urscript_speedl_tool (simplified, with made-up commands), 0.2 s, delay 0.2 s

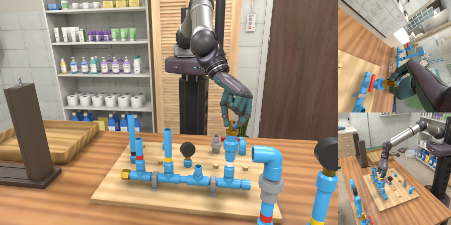R 167 259 601, -16 96 -25, 84 0 -54, 9, tips 14 30 124, 24 55 126, 6 54 126, -10 43 56, -22 42 51. Base. Camera 1243, -1 35 94, 100 3 0

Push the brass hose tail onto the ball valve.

speedl(in_tool([0.000, 0.000, 0.000, 0.00, 0.00, 0.00]), a=5)
rq_move(137)
set_thumb([0.005, -0.055, 0.000])
set_index([-0.005, 0.087, -0.006])
set_middle([0.000, 0.092, -0.002])
set_ring([0.001, -0.006, 0.020])
set_little([-0.002, -0.005, 0.016])
set_base([0.000, 0.000, 0.00])
